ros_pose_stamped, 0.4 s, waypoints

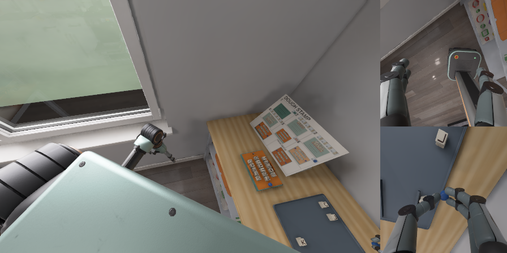R 334 -722 95, 0 0 -100, 82 -57 0, 8, tips 0 -14 144, 12 10 146, -12 12 146. L 322 289 114, 0 0 -100, 0 -100 0, 126, tips 0 75 145, 12 -74 147, -12 -74 147. Base. Camera 119 27 804, 54 23 -81, 39 -92 0
right_pose: {position: {x: 0.3340, y: -0.7216, z: 0.0950}, orientation: {x: 0.886, y: 0.463, z: -0.001, w: 0.001}}
right_gripper: {position: 0.0076}
right_thumb: {thumb_x: 0.0000, thumb_y: -0.0137, thumb_z: 0.1444}
right_index: {index_x: 0.0115, index_y: 0.0103, index_z: 0.1457}
right_middle: {middle_x: -0.0115, middle_y: 0.0116, middle_z: 0.1459}
left_pose: {position: {x: 0.3225, y: 0.2894, z: 0.1142}, orientation: {x: 1.000, y: 0.000, z: -0.001, w: 0.000}}
left_gripper: {position: 0.1261}
left_thumb: {thumb_x: 0.0000, thumb_y: 0.0751, thumb_z: 0.1454}
left_index: {index_x: 0.0115, index_y: -0.0741, index_z: 0.1465}
left_middle: {middle_x: -0.0115, middle_y: -0.0741, middle_z: 0.1465}
base: {forward: 0.0000, left: 0.0000, turn_left: 0.000}

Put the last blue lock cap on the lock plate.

right_pose: {position: {x: 0.3694, y: -0.6828, z: 0.0948}, orientation: {x: 0.662, y: 0.749, z: -0.001, w: 0.000}}
right_gripper: {position: 0.0000}
right_thumb: {thumb_x: 0.0000, thumb_y: -0.0061, thumb_z: 0.1410}
right_index: {index_x: 0.0115, index_y: 0.0035, index_z: 0.1430}
right_middle: {middle_x: -0.0115, middle_y: 0.0052, middle_z: 0.1435}
left_pose: {position: {x: 0.3221, y: 0.2895, z: 0.1143}, orientation: {x: 1.000, y: 0.000, z: -0.001, w: 0.000}}
